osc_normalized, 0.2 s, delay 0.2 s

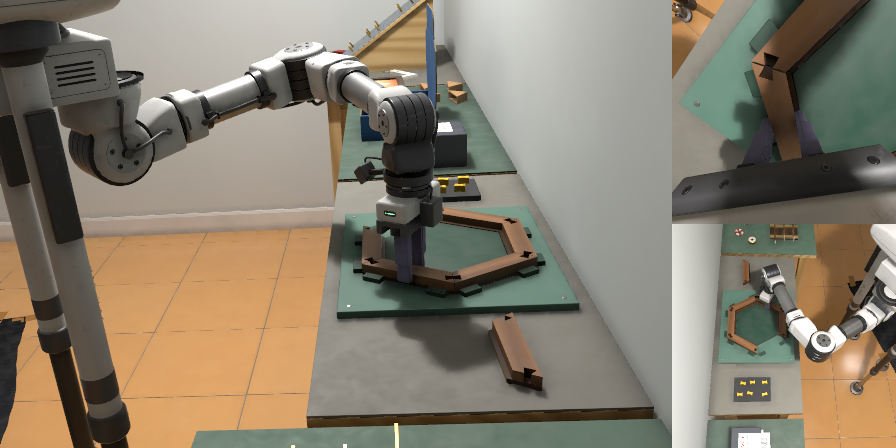R 542 -357 853, 0 0 -100, 91 41 0, 29. Camera -61 -1130 1327, 49 79 -38, 83 -55 -7

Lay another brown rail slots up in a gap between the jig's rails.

[0.001, 0.001, 0.000, 0.000, 0.000, 0.000, 0.20]
